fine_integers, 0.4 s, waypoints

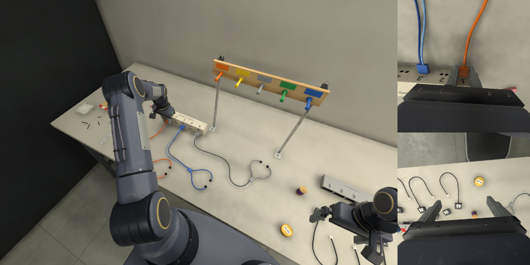R 308 -280 186, 0 0 -100, 0 100 0, 110. L 538 499 32, 9 0 -100, 1 100 0, 24. Base. Camera 39 36 769, 54 28 -79, 46 -89 0
30799,-27958,18568,-1,-31396,19,11000,53787,49851,3241,156,30505,37,2391,0,0,0

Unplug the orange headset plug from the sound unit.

30786,-27936,18566,-1,-31407,9,11000,53318,49717,3214,15,30563,-21,0,49,-42,-1
